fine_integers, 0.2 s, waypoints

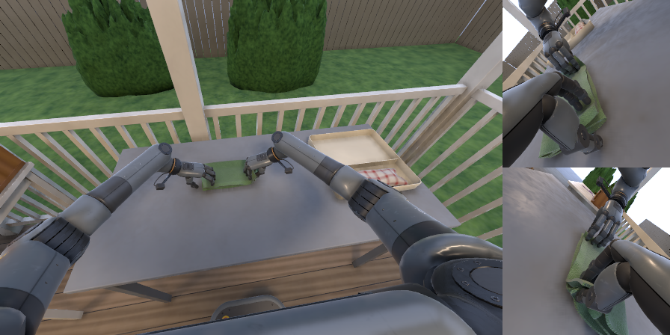R 613 -80 827, 6 23 -97, 5 97 23, 3, tips 15 31 124, 24 50 125, 6 50 125, -13 48 121. L 607 127 823, 6 -19 -98, -5 98 -19, 54, tips 17 -12 124, 27 -82 124, 6 -82 124, -16 -82 121. Base. Head -8 50. Camera 123 -11 1477, 64 -9 -76, -14 -99 0
61336,-8028,82738,849,30623,3617,266,1532,3085,12364,2370,4978,12469,560,5024,12518,-1263,4786,12136,60650,12694,82331,-885,30695,-2939,5362,1675,-1152,12351,2672,-8153,12444,560,-8175,12443,-1574,-8210,12095,0,0,0,-1410,8726

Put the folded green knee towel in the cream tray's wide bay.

61442,-7983,82467,838,30679,3612,0,2234,7363,10262,2170,2476,11120,560,3582,11712,-1303,4777,12122,60657,12686,81517,-877,30726,-3026,5384,1680,-1132,12372,2707,-8169,12446,560,-8187,12443,-1607,-8176,12098,-3,0,-4,-1405,8727
